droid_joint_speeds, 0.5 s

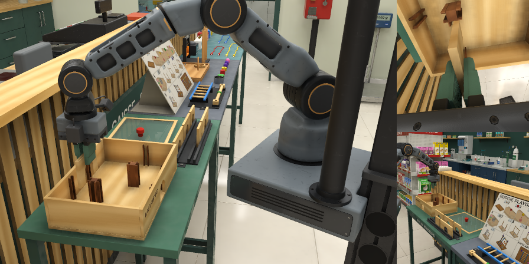R joints -46 44 76 0 60 112, 440 400 170, 0 0 -100, -91 -41 0, 7. Torso joints 529. Base. Camera -223 924 600, 51 -76 -41, -83 -56 1

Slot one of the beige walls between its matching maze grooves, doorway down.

[-0.01, 0.05, -0.03, 0.00, -0.02, 0.01, 1.00, 0.000, 0.000, 0.000, 0.000]
